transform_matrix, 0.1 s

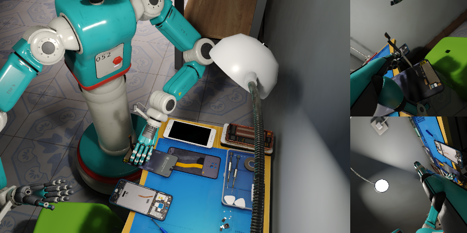R 333 -319 170, 29 37 88, 52 72 -47, 19, tips 37 69 49, 18 95 64, 2 101 68, -12 96 64, -26 80 58. L 289 -46 13, -10 -33 -94, -61 77 -21, 63, tips 10 4 77, 16 -90 69, 3 -84 79, -10 -86 73, -24 -81 57. Camera 756 -271 782, -50 39 -77, 62 79 0
right matrix: 0.807 0.518 0.285 0.333 -0.591 0.717 0.371 -0.319 -0.012 -0.467 0.884 0.170; gripper: 0.019; thumb: 0.037 0.069 0.049; index: 0.018 0.095 0.064; middle: 0.002 0.101 0.068; ring: -0.012 0.096 0.064; little: -0.026 0.080 0.058
left matrix: -0.787 -0.609 -0.102 0.289 -0.550 0.766 -0.334 -0.046 0.281 -0.207 -0.937 0.013; gripper: 0.063; thumb: 0.010 0.004 0.077; index: 0.016 -0.090 0.069; middle: 0.003 -0.084 0.079; ring: -0.010 -0.086 0.073; little: -0.024 -0.081 0.057

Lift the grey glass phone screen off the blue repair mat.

right gripper: 0.020; index: 0.018 0.094 0.064; middle: 0.002 0.101 0.067; little: -0.026 0.081 0.056
left matrix: -0.787 -0.609 -0.099 0.289 -0.550 0.764 -0.337 -0.047 0.281 -0.211 -0.936 0.007; index: 0.016 -0.089 0.069; little: -0.024 -0.080 0.058
